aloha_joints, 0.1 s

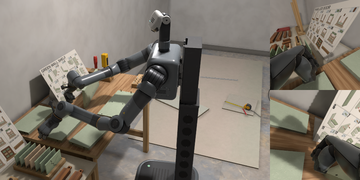R joints 58 14 -55 64 35 -88 91, 661 -11 52, -22 20 -96, 76 -58 -29, 0, tips 24 44 81, 24 48 124, 6 44 75, -13 40 67. L joints 28 30 -28 77 -2 -71 114, 710 319 43, 46 -18 -87, -31 -95 3, 0, tips 23 -44 81, 23 -47 124, 6 -44 75, -13 -40 67. Torso joints 618. Base. Camera -96 1562 1092, 17 -86 -48, -98 -19 -1
[0.486, 0.517, -0.481, 1.344, -0.042, -1.233, 1.987, 0.00, 0.023, -0.044, 0.081, 0.023, -0.047, 0.124, 0.006, -0.044, 0.075, -0.013, -0.040, 0.067, 1.012, 0.249, -0.964, 1.123, 0.611, -1.538, 1.590, 0.00, 0.024, 0.044, 0.081, 0.024, 0.048, 0.124, 0.006, 0.044, 0.075, -0.013, 0.040, 0.067, 0.618, 0.000, 0.000, 0.000]

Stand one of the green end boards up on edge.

[0.485, 0.516, -0.483, 1.341, -0.044, -1.231, 1.989, 0.00, 0.023, -0.044, 0.081, 0.023, -0.046, 0.124, 0.006, -0.044, 0.075, -0.013, -0.040, 0.067, 1.012, 0.252, -0.973, 1.125, 0.615, -1.532, 1.597, 0.00, 0.024, 0.044, 0.081, 0.024, 0.046, 0.124, 0.006, 0.044, 0.076, -0.013, 0.040, 0.067, 0.618, 0.000, 0.000, 0.000]
